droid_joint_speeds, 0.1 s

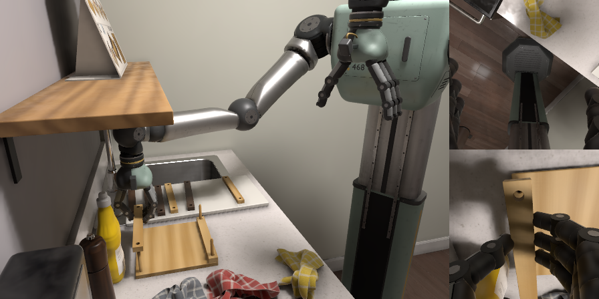R joints 45 10 14 50 -28 -96 -138, 684 -375 1007, 0 0 -100, -86 52 0, 18, tips 0 -19 144, 23 16 146, 0 16 146, -23 16 146. L joints 133 23 -104 120 -73 36 -82, 406 63 1327, 0 0 -100, 0 -100 0, 126, tips 0 76 145, 23 -74 147, 0 -74 147, -23 -74 147. Torso joints 939. Base. Camera 1057 343 1465, -66 -67 -33, -71 70 -1

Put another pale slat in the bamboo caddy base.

[-0.01, 0.01, -0.01, -0.02, 0.00, 0.03, 0.00, 0.98, 0.000, 0.000, 0.000, 0.000, 0.000, 0.000, 0.000, 0.000, 0.000, 0.000, 0.000, 0.000, 0.00, 0.00, 0.00, 0.00, 0.00, 0.00, 0.00, 0.00, 0.000, 0.000, 0.000, 0.000, 0.000, 0.000, 0.000, 0.000, 0.000, 0.000, 0.000, 0.000, 0.000, 0.000, 0.000, 0.00]
